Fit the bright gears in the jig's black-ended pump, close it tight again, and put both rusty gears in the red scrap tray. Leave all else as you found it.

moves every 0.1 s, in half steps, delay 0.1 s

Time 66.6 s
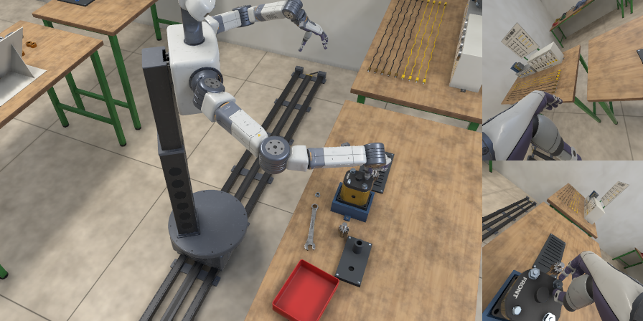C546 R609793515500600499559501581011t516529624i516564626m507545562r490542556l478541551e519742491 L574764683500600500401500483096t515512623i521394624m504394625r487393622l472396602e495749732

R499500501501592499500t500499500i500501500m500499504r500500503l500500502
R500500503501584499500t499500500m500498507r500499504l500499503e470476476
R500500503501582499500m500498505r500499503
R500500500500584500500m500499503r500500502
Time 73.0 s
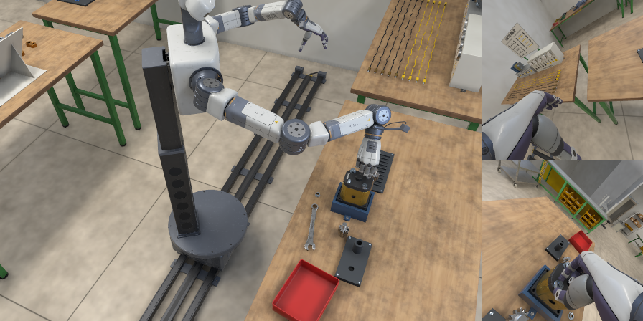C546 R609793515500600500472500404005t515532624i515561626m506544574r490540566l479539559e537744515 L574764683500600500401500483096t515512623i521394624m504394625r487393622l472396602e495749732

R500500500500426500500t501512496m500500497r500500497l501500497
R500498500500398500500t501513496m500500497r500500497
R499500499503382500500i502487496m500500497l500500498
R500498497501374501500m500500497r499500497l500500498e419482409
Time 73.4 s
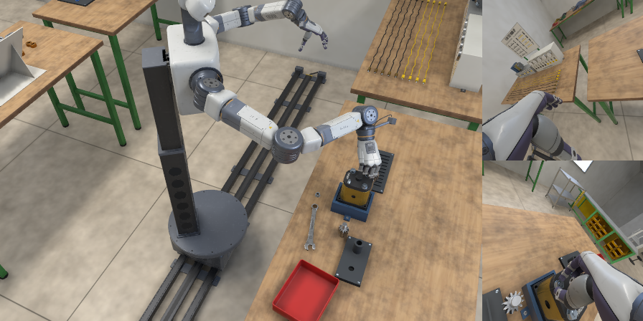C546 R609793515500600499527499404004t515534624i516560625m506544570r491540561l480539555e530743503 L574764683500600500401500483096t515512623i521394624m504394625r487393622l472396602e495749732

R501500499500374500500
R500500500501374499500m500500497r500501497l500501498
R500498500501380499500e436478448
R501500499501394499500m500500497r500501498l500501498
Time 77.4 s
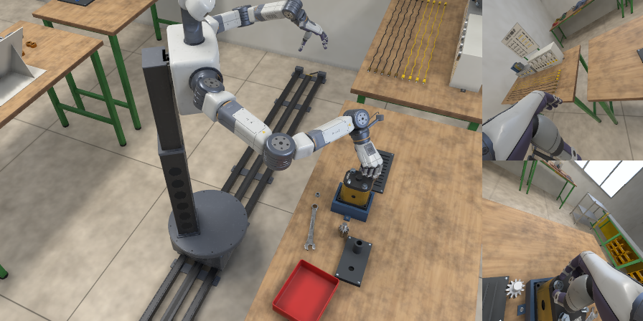C546 R609792515501600501539500408012t516528624i516566625m507544574r490540566l479539559e523742495 L574764683500600500401500483096t515512623i521394624m504394625r487393622l472396602e495749732

R498502504498598504500
R497500503498572504500i500495500
R496500501500548503500t500503500i500496500
R497500500501524501500i500499500
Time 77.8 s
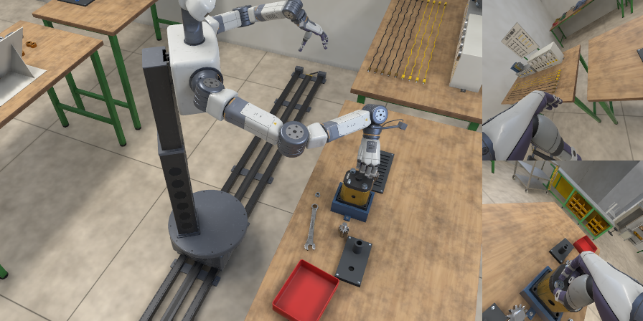C546 R609792515500600500482500402006t515531624i516562626m507544574r490540566l479539559e536744511 L574764683500600500401500483096t515512623i521394624m504394625r487393622l472396602e495749732

R499500501500506500500i500498499
R500500500500484500500t501504499i501493498m500500499
R500500500500458500500t501509497i502487496m500500497r500500497l500500498
R500500500500428500500t501513496i503483495e460492436
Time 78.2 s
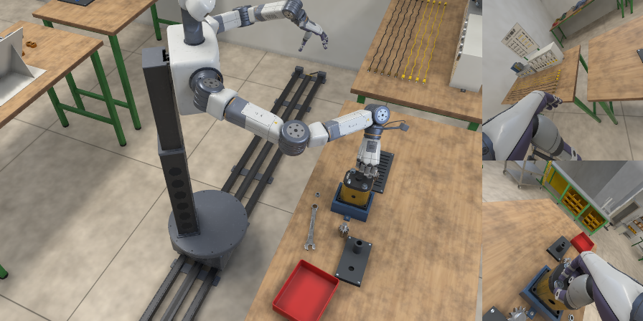C546 R609792515500600500475500403005t515533624i515562626m507544574r490540566l479539559e537744513 L574764683500600500401500483096t515512623i521394624m504394625r487393622l472396602e495749732

R500500500500398500500i503485495m500500497r500500497l501500497
R500500500500380500500m500500497r500500497
R500500500500374500500m500500497r500500497l501501498
R500500500500374500500t501513496m500500497r500500497l500500498e417480419
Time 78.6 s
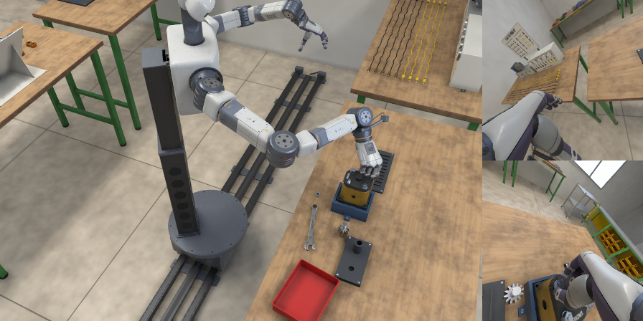C546 R609792515500600500547500412004t515533624i517560626m507544569r490540562l479540556e526743499 L574763683500600500401500483096t515512623i521394624m504394625r487393622l472396602e495749732

R500500500501372501500m500500497r500500497l500500498
R500500500503378500500
R500500500501392499500m500500497r500501498l500501498e453478464
R500500500501408499500
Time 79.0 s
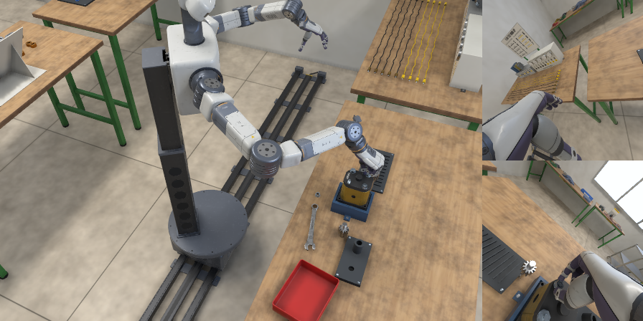C546 R609792515499600499597501476004t515533624i517560626m507544566r490540559l479540553e512739485 L574764683500600500401500483096t515512623i521394624m504394625r487393622l472396602e495749732

R501500499503414500500
R501500499503414500500m500501498r500501499l500501499
R501500499503414500500
R501500499500412500500
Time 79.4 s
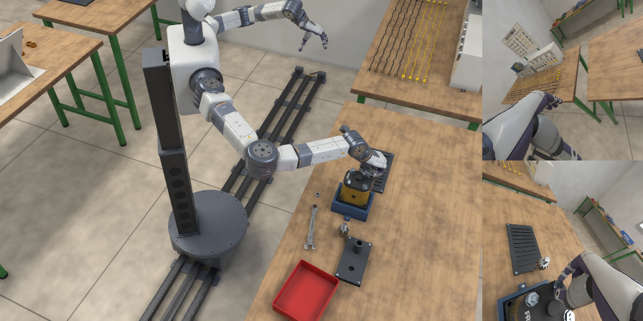C546 R609792515500600500594501535004t515533624i517560626m507545563r490541557l478541552e508738483 L574764683500600500401500483096t515512623i521394624m504394625r487393622l472396602e495749732

R501500499500410500500t501513496i501486495r499501499l500500499
R500500500500406500500
R500500500500408500500
R501500499500410500500
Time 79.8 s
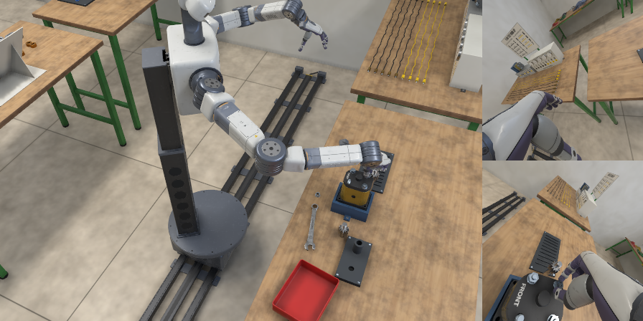C546 R609792515500600500563500578004t517533624i516560625m507545563r490542556l478542551e516741489 L574764683500600500401500483096t515512623i521394624m504394625r487393622l472396602e495749732

R501500499500416500500t500511496i502488496r500501500
R500500500500446500500t500505499i501495499
R500500500499486501500t499499500i500501500r500499500
R500500497497536503500t499498500i500503500r500499500e465498459
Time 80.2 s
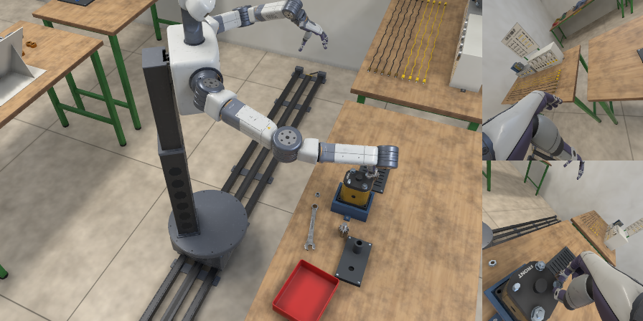C546 R609792515501600501514499599005t518532624i516560626m507545563r490543556l478542551e530742503 L574764683500600500401500483096t515512623i521394624m504394625r487393622l472396602e495749732

R500500497499572501500t498496500i499505500
R497500497500592500500t499497500
R497500500501598499500t499499500i499503500m500500501r500500501l500500501
R499500501501598499500t499499500m500499505r500500503l501498503
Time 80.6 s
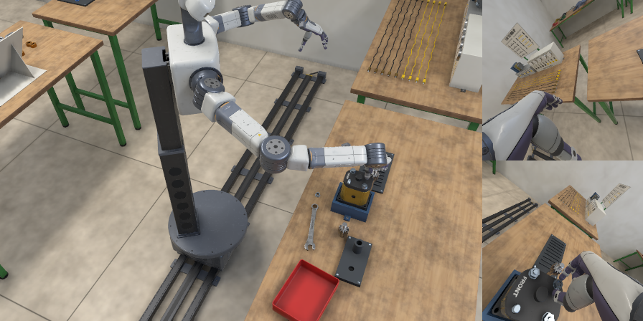C546 R610792515500600499551501586011t517528624i515564626m507545563r490542556l478542551e520742492 L574763683500600500401500483096t515512623i521394624m504394625r487393622l472396602e495749732

R500500503501590499500i500501500m500499504r500499504l501498505
R500498503500586500500m499499507r500499507l500499503e466476475
R499498501500582500500l500500502
R500500500500584500500t499500500m500501504r500500504l500500502
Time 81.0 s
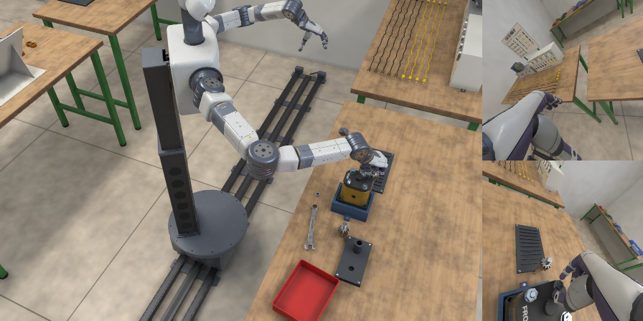C546 R609792515499600500592501540012t516528624i515566626m507543568r490541561l478540555e509738483 L574764683500600500401500483096t515512623i521394624m504394625r487393622l472396602e495749732

R500500500501586499500m500500502r500500502
R500500500499590499500m500500502l500500502
R500500500500600500500m500500502r500500501
R501500501500614500500m500500502l501500502
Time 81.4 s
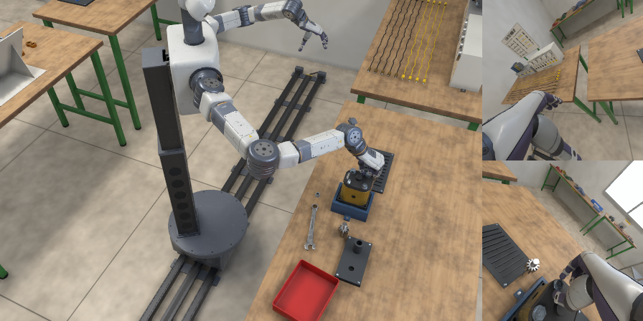C546 R609792515500600500597500475012t515528624i515567626m506543572r490540565l478540557e509737484 L574763683500600500401500483096t515512623i521394624m504394625r487393622l472396602e495749732

R503500500500624500500
R501500501499626501500
R501500501499630501500e588512590
R500500503499626501500t500505500i500493500
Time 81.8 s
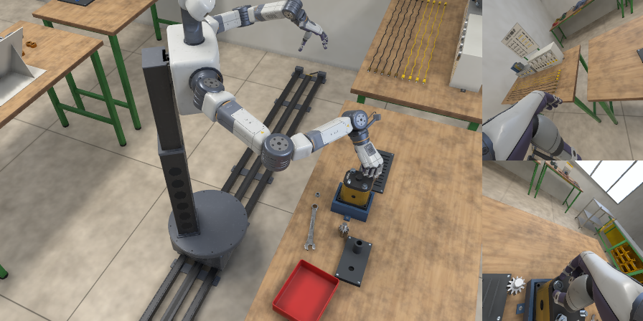C546 R609792515501600501547500412012t515528624i515567626m506543574r490540566l479539559e522741494 L574764683500600500401500483096t515512623i521394624m504394625r487393622l472396602e495749732

R498500504498606504500
R497502503500584503500t500505500i501493499
R497502503500556503500t500504500i500497499
R497502503500534503500t500504499i501492498r500500499
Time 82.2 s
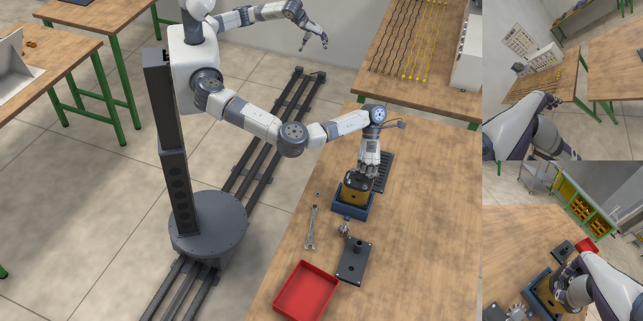C546 R609792515501600500481500402005t515532625i515561626m506543574r490540566l479540559e535743510 L574764683500600500401500483096t515512623i521394624m504394625r487393622l472396602e495749732

R499502501500512503500t501509497i502487496m500500497r500500497l500500498
R499500501500496500500t502513495i503483494
R499500501500468500500i503485495m500500497r500500497l501500497
R500500500500440500500m500500497r500500497
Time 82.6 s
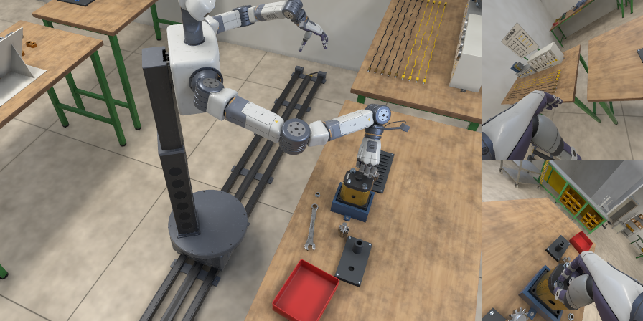C546 R609792515500600500475500403004t515533624i516560626m506543571r490540563l479540557e537743514 L574764683500600500401500483096t515512623i521394624m504394625r487393622l472396602e495749732

R500500500500408500500t501512496m500500497r500500497l501501498e449486421
R500500500500386500500m500500497r500500497l500500498
R500500500501374501500
R500500500501372501500m500500497r500501497l500500498
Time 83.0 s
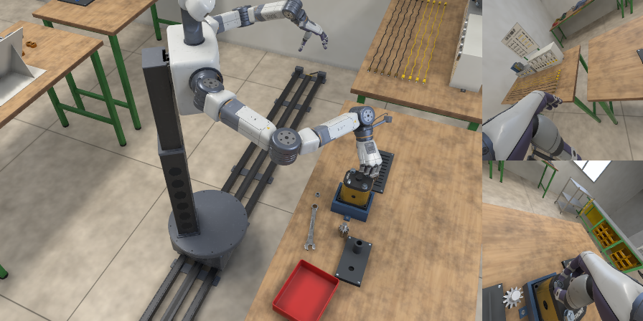C546 R609792515500600499539499408004t515533624i517560626m507544568r490540560l479540554e528741500 L574764683500600500401500483096t515512623i521394624m504394625r487393622l472396602e495749732

R500500500503372500500
R500500500503374500500m500500497r500501498l500501498
R500500500501388499500e445478458
R500500500501404499500m500501498r500501499l500501499
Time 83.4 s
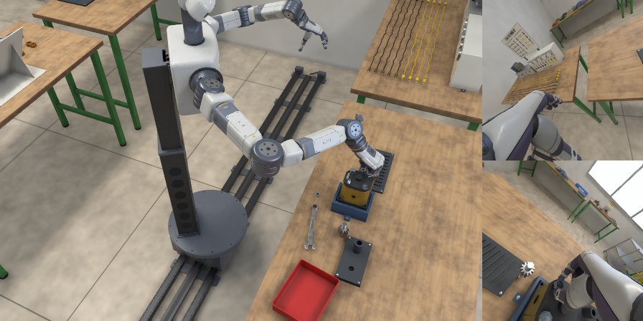C546 R609792515499600499595501470004t515533624i517560626m507544565r490541557l479541552e513739486 L574763683500600500401500483096t515512623i521394624m504394625r487393622l472396602e495749732

R500500500501412499500
R501500499503416500500
R501500499503416500500t502513496r499501499
R501500499503416500500
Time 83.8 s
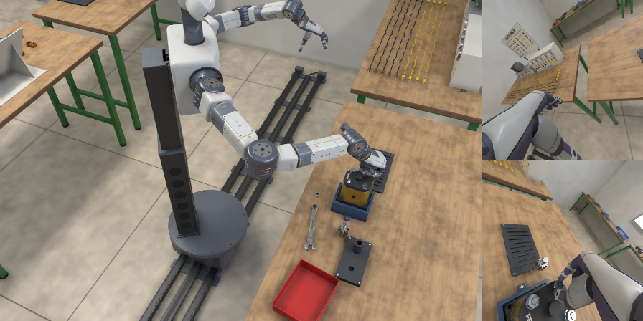C546 R609792515500600499596501529004t515533624i517560626m507545563r490542557l478541551e508737483 L574764683500600500401500483096t515512623i521394624m504394625r487393622l472396602e495749732

R501500499500414500500
R501500499500408500500
R500500500500406500500
R500500500500408500500
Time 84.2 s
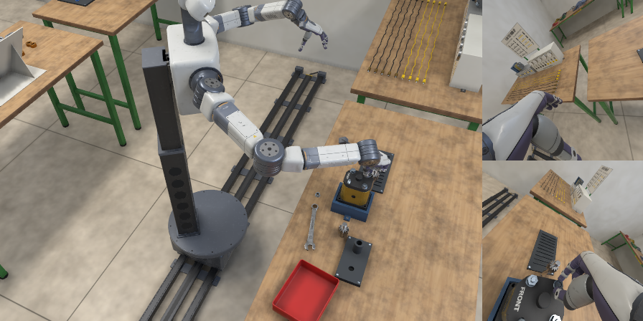C546 R609792515500600500569501573004t517533624i517559626m507545563r490543556l478541551e514740487 L574764683500600500401500483096t515512623i521394624m504394625r487393622l472396602e495749732

R501500499500414500500
R500500500500426500500
R500500500499456501500
hold
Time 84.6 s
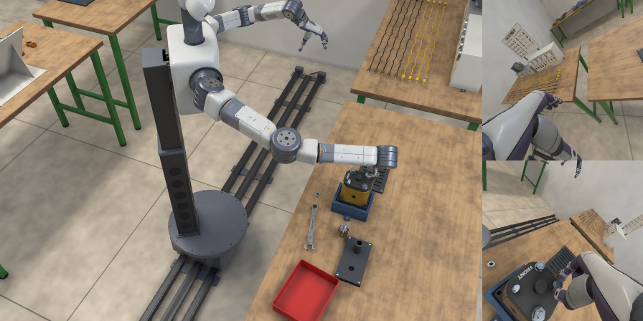C546 R609792515501600501513499599004t517533624i517559626m507545563r490543556l478541551e529742502 L574764683500600500401500483096t515512623i521394624m504394625r487393622l472396602e495749732

hold
hold
R501500499499508501500t500508498i501491497
R501500499500520500500t500501500i500498500
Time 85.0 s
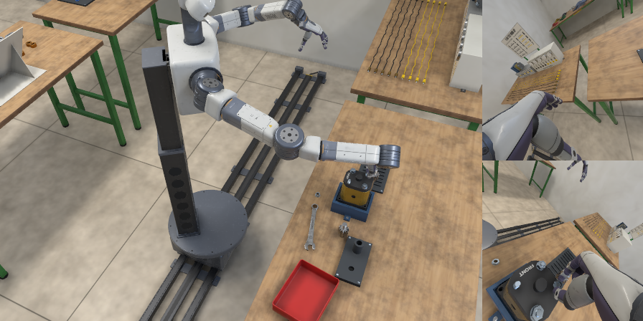C546 R609792515500600500511500599004t517533624i517559626m507545563r490543556l478541551e532741505 L574763683500600500401500483096t515512623i521394624m504394625r487393622l472396602e495749732

R500500497500548500500t500498500i500502500
R499500496500578500500t500497500i500504500e420502413
R497500497500594500500t500496500i500504500
R497500500501598499500t500498500
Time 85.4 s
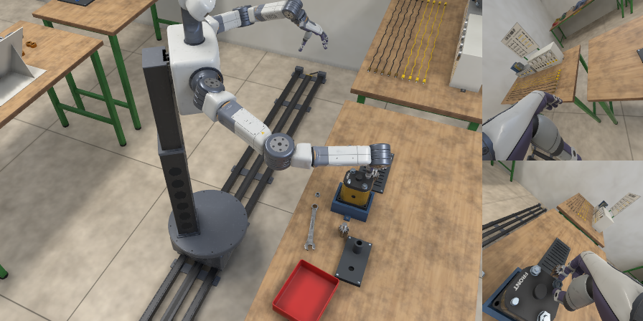C546 R610792515499600499547501588009t517530624i517563626m507545563r490543556l478541551e523742495 L574764683500600500401500483096t515512623i521394624m504394625r487393622l472396602e495749732

R499500501500596497500
R500500503500592497500t500501500
R500500503501588499500i499502499m500499504r500498502l500499502
R500500503501586499500t499500500m500499507r500498506l500499503
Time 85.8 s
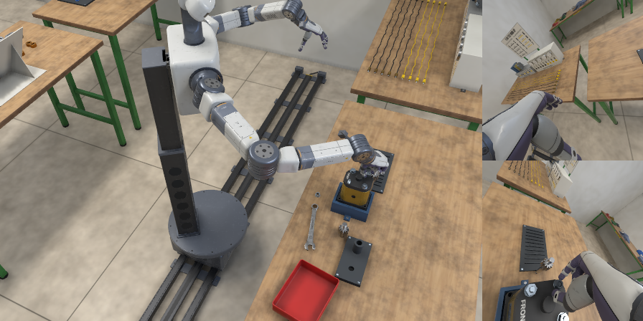C546 R609792515500600499590501543011t517528624i517565626m507545563r490542556l478541551e510739484 L574763683500600500401500483096t515512623i521394624m504394625r487393622l472396602e495749732

R500500500500588500500t498499500m500499507r500500505
R500500500500588500500i499500500m500500502r500500503l501499505
R500500500500594500500m500500502r500500502
R501500501500608500500m500500502r500500502l501499504
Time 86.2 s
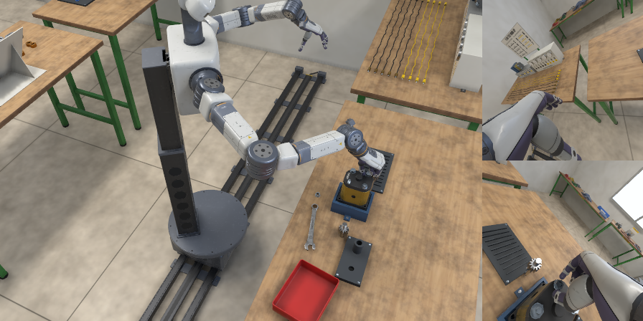C546 R609792515500600500599500485012t515528624i515567625m507543570r490541562l478540556e509738483 L574764683500600500401500483096t515512623i521394624m504394625r487393622l472396602e495749732

R503500500500618500500m500499503r500500502l500500502e564512549
R501500501499626501500m500500502r500500502
R500500500499630501500m500500502r500500502
R500500503499630501500
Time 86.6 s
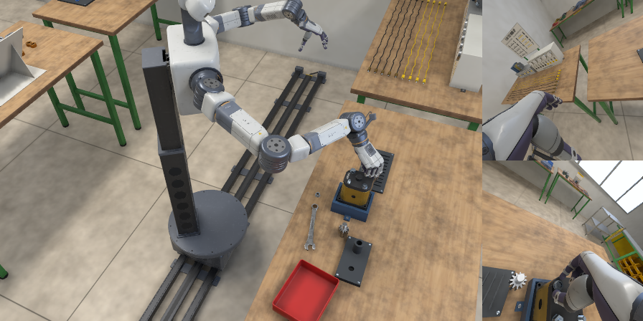C546 R609792515501600501559500419012t515528624i515566625m507543573r490541565l478539559e519740491 L574764683500600500401500483096t515512623i521394624m504394625r487393622l472396602e495749732

R499502501499620501500t499505500i500495500m499501501r500499501e580508595
R497502503498600504500
R497500503498572504500t500505500i500495500
R497500503500546503500
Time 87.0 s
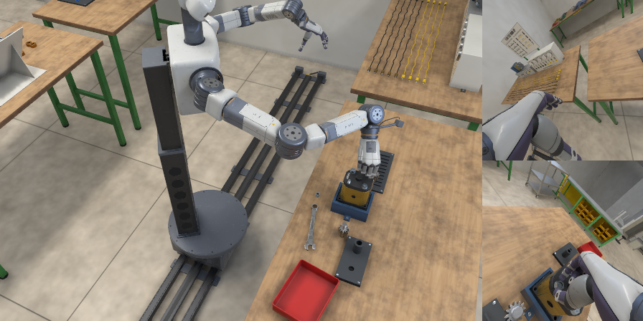C546 R609792515501600500487500401007t514531624i515562626m506543574r490540566l478539559e534743508 L574764683500600500401500483096t515512623i521394624m504394625r487393622l472396602e495749732

R499500501500524500500t501504498i501495498
R500500500500506500500t501509497i502489496m500500497r500500497l501500498
R500500500500486500500t501513496i502486495
R500500500500458500500t502513496m500500497r500500497l501501497
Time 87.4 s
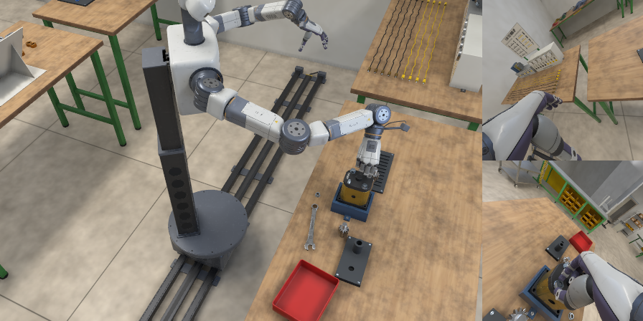C546 R609792515500600500472500404004t515533624i516561625m506544573r490540565l478539559e537743514 L574764683500600500401500483096t515512623i521394624m504394625r487393622l472396602e495749732

R500500500500428500500m500500497r500500497
R499500499500398500500m500500497l500500498
R500500497501380501500m500500497r500500497l500500498e427482406
R500500497501374501500m500500497l500500498
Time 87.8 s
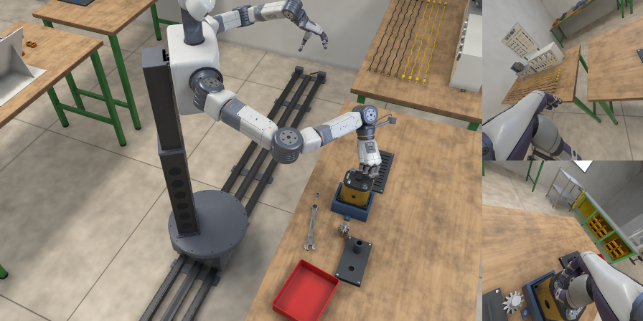C546 R609792515500600500527500404004t515534624i516560625m506544569r490540561l479540555e530743503 L574764683500600500401500483096t515512623i521394624m504394625r487393622l472396602e495749732

R501500499500374500500m500500497r500501497l500501498
R500500500501372499500
R500500500501378499500t500513496m500500497r500501498l500501498e431480446
R501498499501394499500
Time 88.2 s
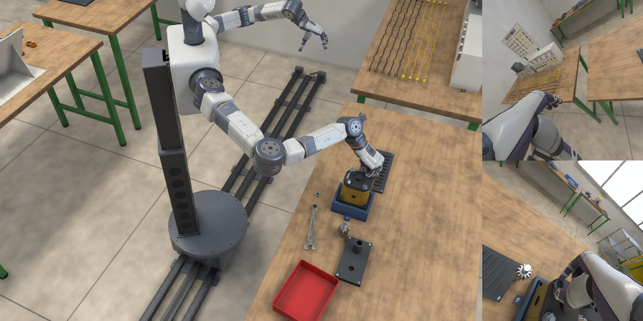C546 R609792515499600499586500449004t516533624i516560625m506544566r490541558l478541553e515740487 L574763683500600500401500483096t515512623i521394624m504394625r487393622l472396602e495749732

R501500499501408499500
R503500500503414500500t500512496m500501499r500501499
R503500500503414500500
R501500499503414500500
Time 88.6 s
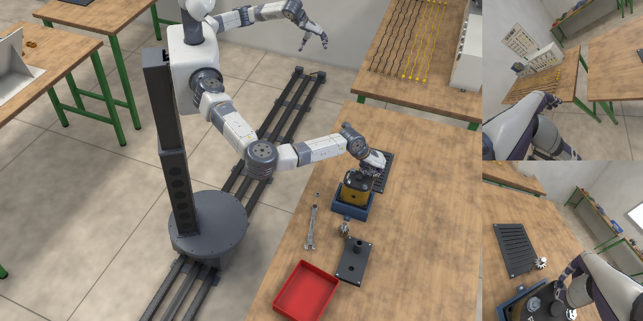C546 R609792515499600499599501514004t516534624i516560625m506544563r490541557l478541552e508738483 L574764683500600500401500483096t515512623i521394624m504394625r487393622l472396602e495749732

R501500499501412499500r500501499l500500499e525508518
R503500500500408500500
R503498500500406500500
R501500501500408500500
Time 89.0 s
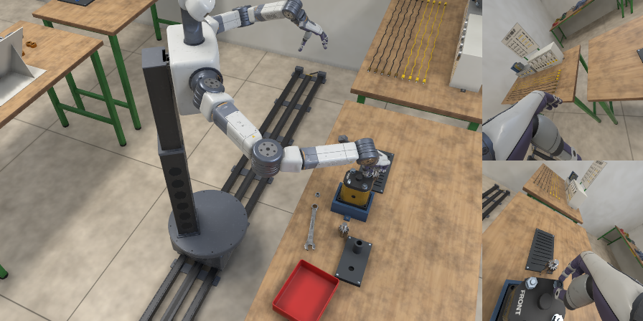C546 R609792515500600499568501573004t516533624i516560625m506545563r490542556l478541551e513739486 L574764683500600500401500483096t515512623i521394624m504394625r487393622l472396602e495749732

R501500501500412500500
R501500501500416500500t499510497i502489497
R501500501500446500500t499504499i501495499
R501502501499486501500t500499500i500501500
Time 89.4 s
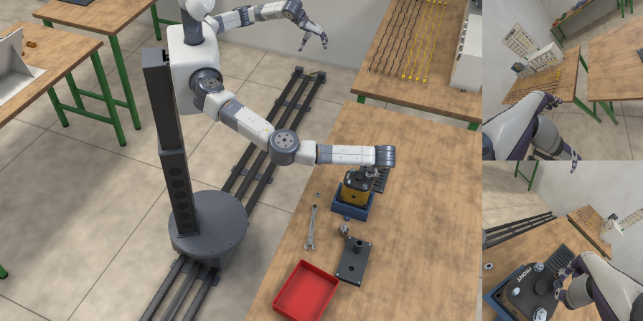C546 R609792515501600500517499598005t516533624i516560625m506545563r490543556l478541551e527741500 L574763683500600500401500483096t515512623i521394624m504394625r487393622l472396602e495749732

R500502497497536503500t500498500i500503500
R499502496499572501500t499498500i499504500
R497500497500592500500
R497498500501598499500e418484426
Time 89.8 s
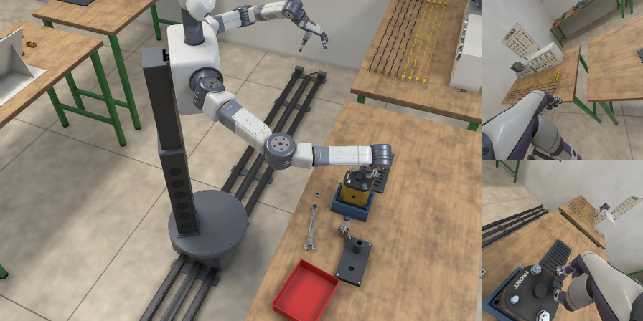C546 R610792515500600499543501590009t516530624i515563625m506545563r490543556l478541551e524742496 L574764683500600500401500483096t515512623i521394624m504394625r487393622l472396602e495749732

R499498501501598499500
R499500501501592499500t499499500i500501500m500501503r500498503l500499501
R500500503500588500500m500499506r500498506l501498505
R500500500500586500500t499498500i500501500m500499504r500499505l501499504
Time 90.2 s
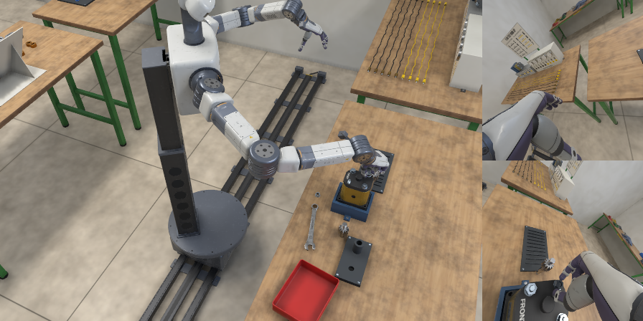C546 R609792515499600500585501552010t516529624i515565625m506545564r490542556l478541551e510739484 L574763683500600500401500483096t515512623i521394624m504394625r487393622l472396602e495749732

R500500500499586499500m500499507r500500503
R499502501499588499500r500500502l500500503
R500500503500594500500m500500505r500500502l500500503
R501500501500606500500r500500502
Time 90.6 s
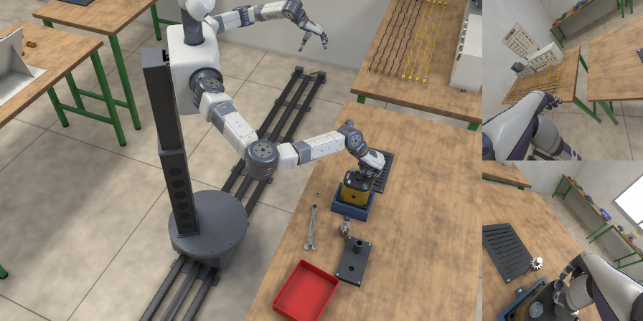C546 R609792515500600500599500488012t515528624i515566625m506544572r490541562l478540556e509738483 L574763683500600500401500483096t515512623i521394624m504394625r487393622l472396602e495749732

R503500500500616500500r500500502l500500502
R501500501499626499500m500500501r500500502
R500500500499628501500r500500502
R501500501499628501500
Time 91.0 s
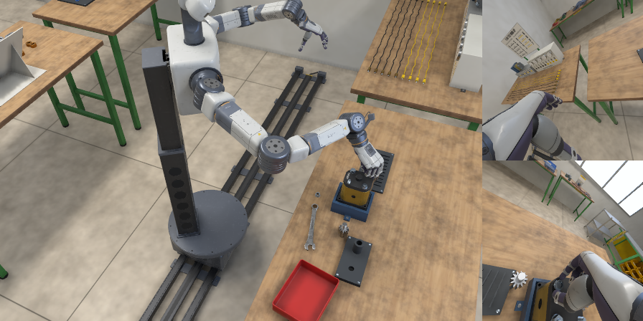C546 R609792515501600501561500421012t515528624i515566625m506544574r490541565l478540559e519741491 L574764683500600500401500483096t515512623i521394624m504394625r487393622l472396602e495749732

R500500503500624503500t500504500i500496500l501499501e582510598
R497500503500604503500
R497500503500578503500t500504500i500495500
R496500501500552503500t500504500i501495500
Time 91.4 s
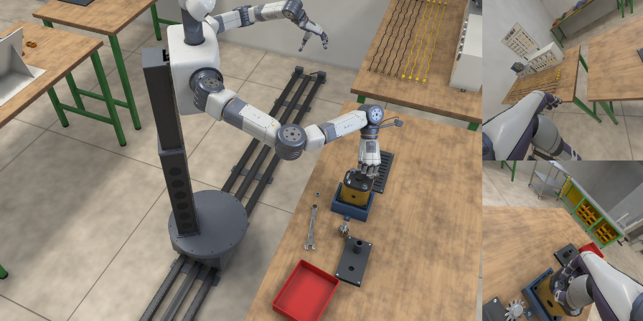C546 R609792515501600500496500400008t515530624i515563625m506544574r490541566l479539560e533743508 L574764683500600500401500483096t515512623i521394624m504394625r487393622l472396602e495749732

R499500501499530501500t500504500i500499500
Rt500502499i500496499
Rt500507497i501491497m500500498r500500498l500501498
Rt501512496i502486495m500500497r500500497l501500497
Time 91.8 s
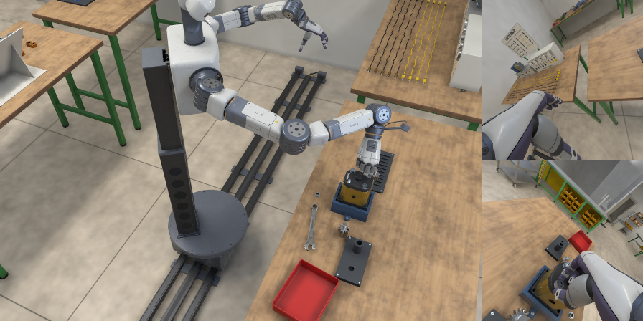C546 R609792515500600500471500404005t515532624i515562626m506544574r490541566l479539560e537744515 L574764683500600500401500483096t515512623i521394624m504394625r487393622l472396602e495749732

Rt501513496i502486495m500500497l501500497
Rm500500497r500500497l501500497
R499500501501498501500m500500497r500500497
R500500500501494501500t502513496m500500497l500500498
R500500500500476500500m500500497r499500497l500500498
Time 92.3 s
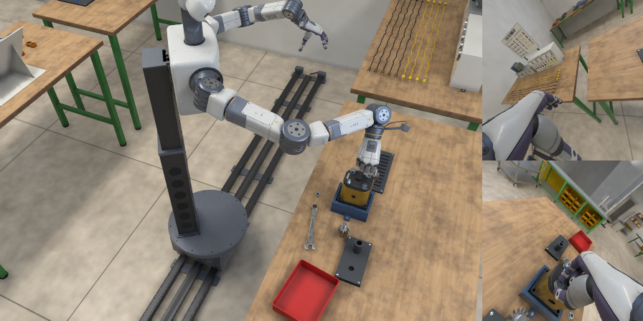C546 R609792515500600500472500404004t515533624i516560625m507544570r491540561l480539555e537744514 L574764683500600500401500483096t515512623i521394624m504394625r487393622l472396602e495749732

R500500500500450500500
R500500500500416500500m500500497r500501497l500501498e451492426
R501500499500392500500
R500500500501378499500m500500497r500501498l500501498
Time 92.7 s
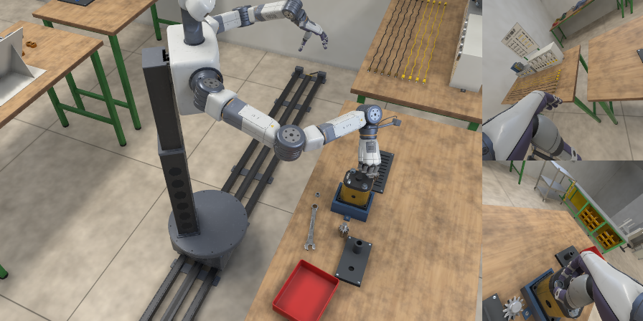C546 R609792515500600500512500401004t516533624i516560625m507544566r490541558l479540553e532744507 L574764683500600500401500483096t515512623i521394624m504394625r487393622l472396602e495749732

R500500500501374499500
R500500500503372500500e416480420
R501500499501374501500t500512496m500501499r499501499l500501499
R501500499501384499500e441478454
